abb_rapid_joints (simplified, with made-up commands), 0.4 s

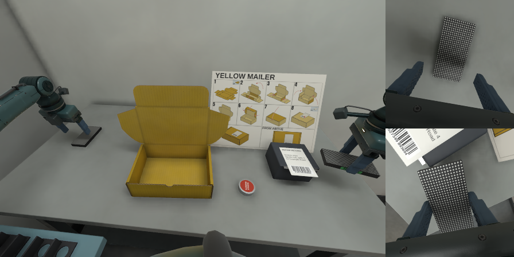R joints 100 68 -101 92 94 -87 -51, 469 -404 116, 1 0 -100, 96 -26 1, 61. L joints 68 58 -57 53 74 -84 -7, 551 544 67, 17 0 -98, 2 -100 0, 87. Torso joints 341. Base. Head 7 39. Camera 114 10 480, 77 10 -63, 12 -99 0
T_ROB_R: MoveAbsJ [99.7,67.6,-101.2,91.9,93.5,-87.1,-50.7], v10, fine, tool0;
T_ROB_R: g_MoveTo 61.0;
T_ROB_L: MoveAbsJ [67.8,57.7,-57.2,53.5,73.7,-83.8,-7.3], v10, fine, tool0;
T_ROB_L: g_MoveTo 86.9;
Set_torso [340.7];
Set_base [0.0,0.0,0.0];
Set_head [7.0,39.0];

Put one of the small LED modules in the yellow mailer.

T_ROB_R: MoveAbsJ [99.8,60.1,-100.1,100.7,94.7,-87.0,-22.7], v300, fine, tool0;
T_ROB_R: g_MoveTo 57.2;
T_ROB_L: MoveAbsJ [67.8,57.7,-57.2,53.5,73.8,-83.9,-7.4], v10, fine, tool0;
Set_base [-0.2,-0.2,0.0];
